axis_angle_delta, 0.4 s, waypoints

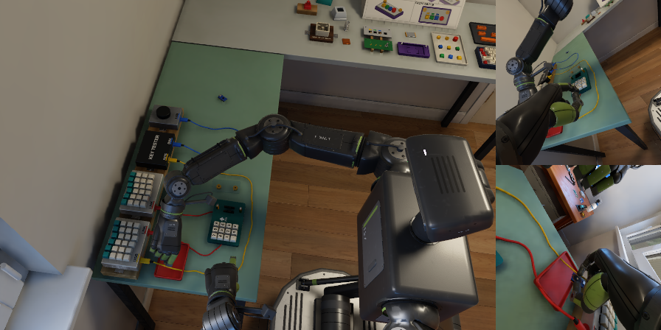R 614 8 40, 32 18 -93, -24 96 10, 5, tips 18 32 107, 18 60 109, 7 45 62, -10 43 56, -22 42 51. L 424 78 89, 2 -15 -99, -16 98 -15, 0, tips 33 -78 94, 29 -110 121, 6 -40 64, -10 -38 59, -22 -38 55. Base. Camera 379 390 1140, 3 -55 -84, -99 -12 4

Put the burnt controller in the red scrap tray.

right position: -1.0 0.4 -1.7; gripper: 0.0; thumb: 0.1 1.0 -0.4; index: 0.2 -1.1 -0.6; middle: 0.0 0.0 0.0; ring: 0.0 0.1 0.0; little: 0.0 0.0 0.0
left position: 0.0 0.0 0.0; thumb: 0.0 -0.1 0.0; index: 0.0 0.0 0.0; ring: 0.0 0.0 0.0; little: 0.0 0.0 0.0
base: 0.0 0.0 0.0
